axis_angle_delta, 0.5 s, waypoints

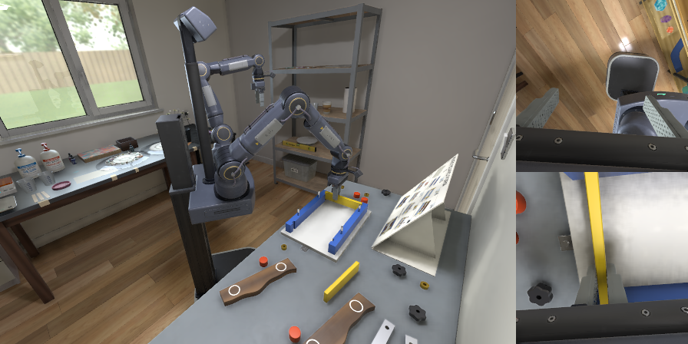R 527 -236 58, 0 0 -100, -81 -59 0, 11. L 311 320 414, 0 0 -100, 0 -100 0, 110. Base. Camera 20 -1053 653, 16 88 -44, 98 -21 -6

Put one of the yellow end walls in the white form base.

right position: 0.0 0.0 -1.4; rotation: -0.84 -0.55 0.06 0.5; gripper: 2.5
left position: 0.0 0.0 0.0
base: 0.0 0.0 0.0
